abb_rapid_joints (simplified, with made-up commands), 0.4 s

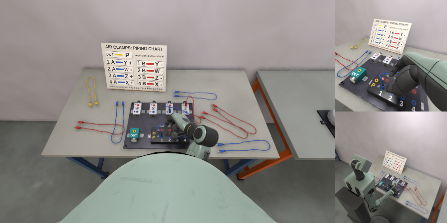R joints 29 -8 132 43 -97 -6, 451 4 126, -1 51 -86, 100 7 3, 12, tips 20 35 149, 21 78 150, 8 53 84, -13 48 76. Torso joints 702. Base. Head 0 56. Camera 101 0 811, 56 0 -83, 0 -100 0
MoveAbsJ [28.7,-7.6,132.1,42.9,-97.1,-6.4], v10, fine, tool0;
g_MoveTo 12.3;
Set_thumb [19.5,34.5,148.5];
Set_index [20.7,78.5,150.0];
Set_middle [8.4,53.4,83.8];
Set_ring [-13.0,47.9,76.4];
Set_torso [702.3];
Set_base [0.0,0.0,0.0];
Set_head [0.1,56.0];

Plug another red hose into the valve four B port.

MoveAbsJ [30.6,-3.7,134.8,44.8,-103.2,-2.8], v100, fine, tool0;
g_MoveTo 11.2;
Set_thumb [19.6,34.2,148.2];
Set_index [20.6,78.0,149.9];
Set_middle [7.5,52.1,89.0];
Set_ring [-13.0,48.9,79.2];
Set_base [-0.1,0.0,0.0];
